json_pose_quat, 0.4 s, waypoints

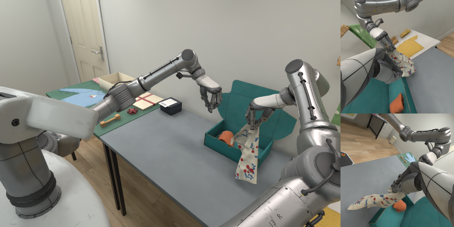R 741 -125 298, 7 13 -99, -35 93 10, 0, tips 18 47 135, 27 54 136, 7 55 137, -12 47 130. L 739 75 298, 1 -18 -98, -3 98 -18, 0, tips 18 -49 133, 25 -57 137, 6 -49 133, -11 -55 131. Base. Camera 52 -313 724, 63 58 -51, 68 -73 1
{"right": {"position": [0.741, -0.125, 0.298], "rotation": [0.044, -0.174, 0.982, 0.059], "gripper": 0.000, "thumb": [0.018, 0.047, 0.135], "index": [0.027, 0.054, 0.136], "middle": [0.007, 0.055, 0.137], "ring": [-0.012, 0.047, 0.130]}, "left": {"position": [0.739, 0.075, 0.298], "rotation": [0.001, -0.014, 0.996, -0.088], "gripper": 0.000, "thumb": [0.018, -0.049, 0.133], "index": [0.025, -0.057, 0.137], "middle": [0.006, -0.049, 0.133], "ring": [-0.011, -0.055, 0.131]}, "base": [0.000, 0.000, 0.000]}

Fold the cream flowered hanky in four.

{"right": {"position": [0.740, -0.124, 0.298], "thumb": [0.022, 0.083, 0.118], "index": [0.020, 0.035, 0.127], "middle": [0.006, 0.043, 0.130], "ring": [-0.012, 0.047, 0.129]}, "left": {"position": [0.741, 0.074, 0.297], "rotation": [0.001, -0.013, 0.996, -0.090], "thumb": [0.020, -0.063, 0.127], "index": [0.022, -0.045, 0.131], "middle": [0.006, -0.050, 0.133], "ring": [-0.011, -0.056, 0.131]}}
